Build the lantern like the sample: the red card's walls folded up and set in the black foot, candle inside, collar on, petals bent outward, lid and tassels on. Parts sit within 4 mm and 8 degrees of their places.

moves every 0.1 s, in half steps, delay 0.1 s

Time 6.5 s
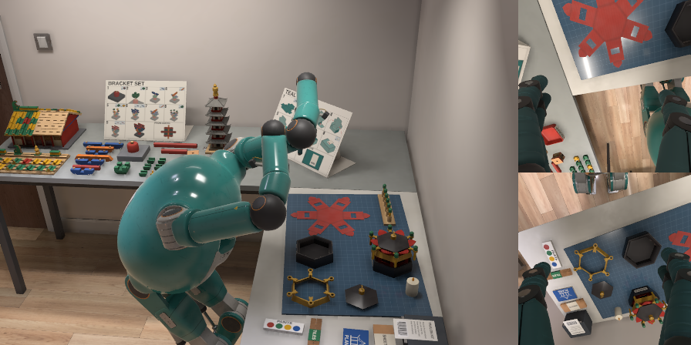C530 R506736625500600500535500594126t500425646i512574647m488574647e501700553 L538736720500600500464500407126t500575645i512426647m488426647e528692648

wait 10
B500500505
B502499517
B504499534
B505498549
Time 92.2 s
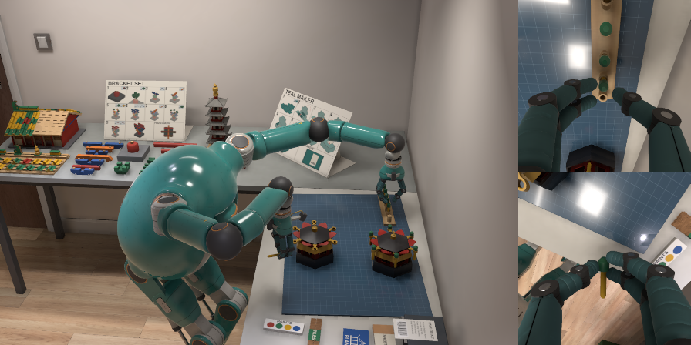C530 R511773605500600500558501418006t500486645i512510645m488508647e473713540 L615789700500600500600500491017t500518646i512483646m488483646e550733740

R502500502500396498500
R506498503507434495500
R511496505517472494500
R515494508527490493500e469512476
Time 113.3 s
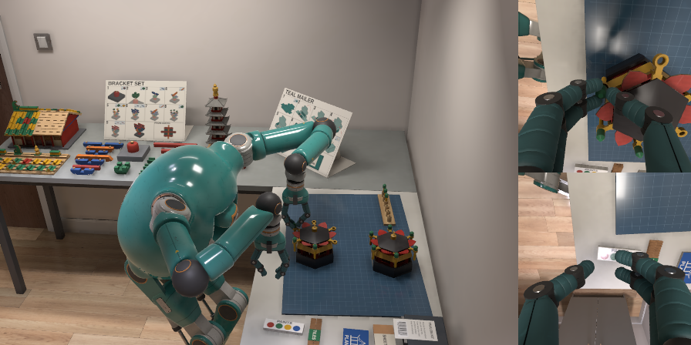C530 R502769578500600500600500494024t500479645i512520646m488520647e451730525 L523783658500600500600500492003t500510645i512490646m488490646e554727727

hold
Lt500495498i500503499
Lt500500499i500499500m500500499
Lt500506500i500495500m500495500
Lt500508500i500494500m500494500
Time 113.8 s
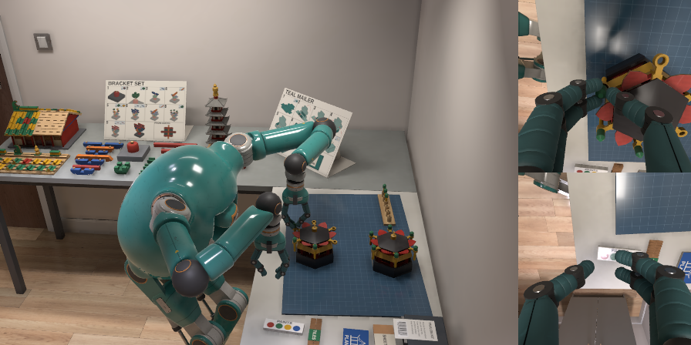C530 R502769578500600500600500494024t500479645i512520646m488520647e451730525 L523783658500600500600500492004t500510645i512489646m488489646e554727727

Lt500508501m500494501
Lt500504500
Lt500501500m500499500
L498498500
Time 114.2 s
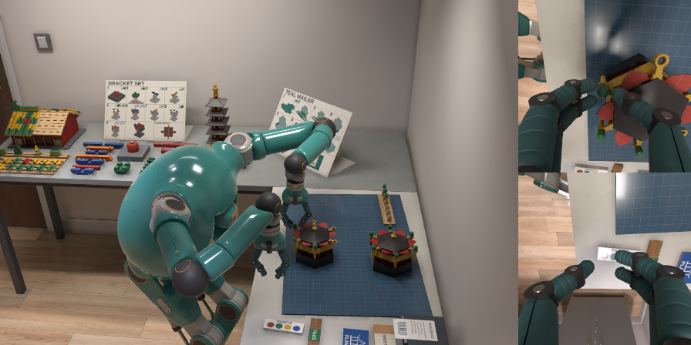C530 R502769578500600500600500494024t500479645i512520646m488520647e451730525 L523783658500600500600500492017t500518645i512484646m488483647e554727727

L500482502
L504460503
L528456519
L561472541
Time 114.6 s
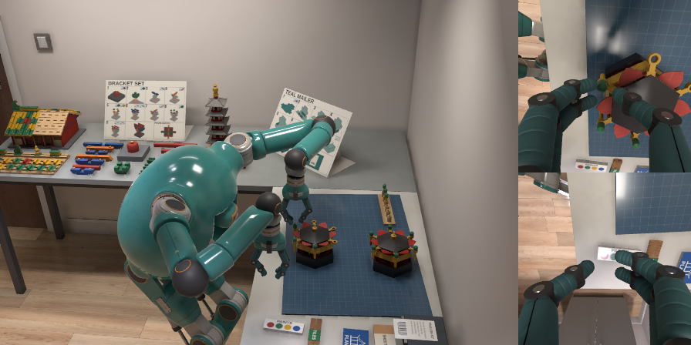C530 R502769578500600500600500494024t500479645i512520646m488520647e451730525 L525776659500600499600500492017t500518645i512483646m488484646e553724729

L586490558
L592498561e466494581
L592502561e464492571
L592504561e467498560
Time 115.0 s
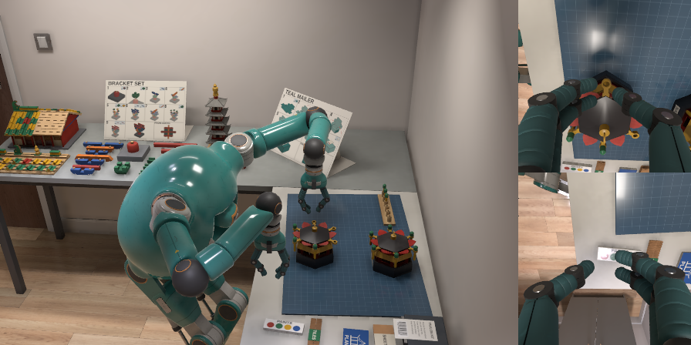C530 R502769578500600500600500494024t500479645i512520646m488520647e451730525 L544775671499600499600501492017t500518645i512483646m488484646e546723747

L594506561e471498546
L594506561502500498500
L592508561
L592508561
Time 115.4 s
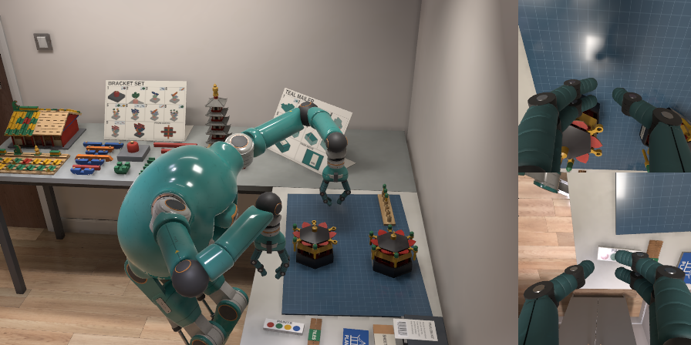C530 R502769578500600500600500494024t500479645i512520646m488520647e451730525 L565777684499600500600501492017t500518645i512483646m488484646e540723756

L592512561
L592512561
L590512561
L592512561
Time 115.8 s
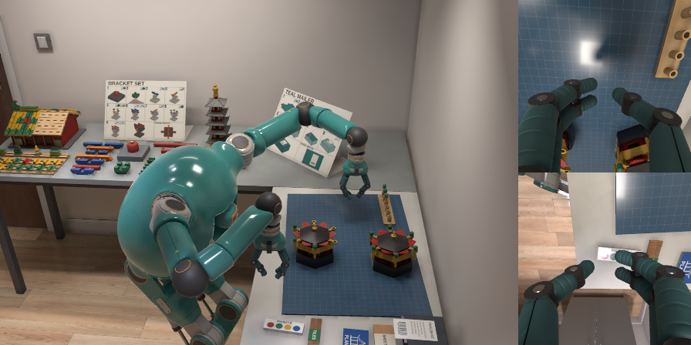C530 R502769578500600500600500494024t500479645i512520646m488520647e451730525 L584779697499600500600501492017t500518645i512483646m488484646e539725758

L592514559e510504487
L590516559e514508482
L590516559
L590522559
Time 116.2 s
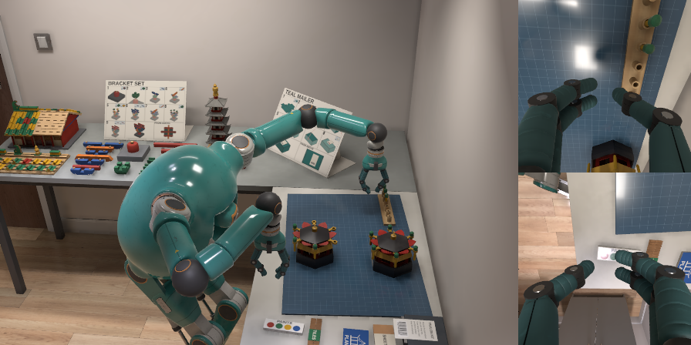C530 R502769578500600500600500494024t500479645i512520646m488520647e451730525 L604783710499600499600501492017t500518645i512483646m488484646e543727754

L576526547
L552532532
L528528515
L511514505
